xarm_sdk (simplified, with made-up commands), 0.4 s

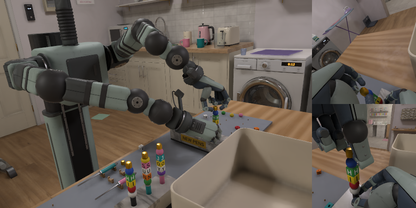R 663 92 67, -6 74 -67, 100 8 0, 2, tips 12 28 104, 14 48 105, 6 37 57, -8 35 50. L 664 103 140, 22 -13 -97, -50 -86 0, 11, tips 15 -22 90, 14 -56 91, 5 -36 62, -8 -33 55. Base. Camera 1002 -510 410, -66 68 -32, 74 67 -8
right.set_servo_cartesian([663.3, 92.2, 66.8, 179.9, -48.2, 94.6])
right.set_gripper_position(16)
right.move_thumb(12.3, 28.3, 104.2)
right.move_index(14.0, 48.1, 105.5)
right.move_middle(5.6, 36.7, 57.2)
right.move_ring(-8.5, 34.6, 50.1)
left.set_servo_cartesian([663.7, 102.8, 140.2, 179.7, -14.9, -30.1])
left.set_gripper_position(121)
left.move_thumb(14.6, -21.9, 90.1)
left.move_index(14.5, -55.7, 91.3)
left.move_middle(5.2, -36.3, 62.2)
left.move_ring(-8.4, -33.5, 55.0)
base.move(0.0, 0.0, 0.0)

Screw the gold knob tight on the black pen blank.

right.set_servo_cartesian([663.2, 92.6, 67.1, 179.8, -48.2, 94.6])
right.set_gripper_position(0)
right.move_thumb(13.8, 32.4, 103.1)
right.move_index(14.6, 44.0, 104.2)
right.move_middle(5.6, 36.7, 57.3)
right.move_ring(-8.5, 34.6, 50.2)
left.set_servo_cartesian([660.8, 103.4, 140.6, 179.7, -14.9, -30.2])
left.set_gripper_position(113)
left.move_thumb(14.2, -23.1, 90.2)
left.move_index(14.6, -54.5, 91.7)
left.move_middle(5.8, -36.4, 61.9)
left.move_ring(-8.4, -33.2, 55.2)
base.move(0.0, 0.1, 0.0)
